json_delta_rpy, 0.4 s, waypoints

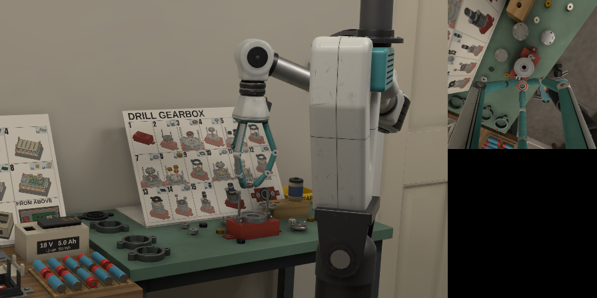R 288 -386 131, 1 1 -100, -76 65 0, 23, tips 0 -18 199, 16 9 199, -16 9 199. Base. Camera -153 1188 500, 30 -94 -18, -95 -31 4

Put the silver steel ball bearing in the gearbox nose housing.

{"arm": {"position": {"x": -7.1, "y": -7.1, "z": -19.3}, "rotation": {"roll": -0.5, "pitch": 0.2, "yaw": -0.1}, "grip": 0.05, "thumb": {"thumb_x": 0.0, "thumb_y": 3.4, "thumb_z": -0.8}, "index": {"index_x": -4.7, "index_y": -2.9, "index_z": -1.5}, "middle": {"middle_x": 5.1, "middle_y": -2.8, "middle_z": -1.6}}, "base": {"forward": -0.1, "left": -0.1, "turn_left": 0.0}}
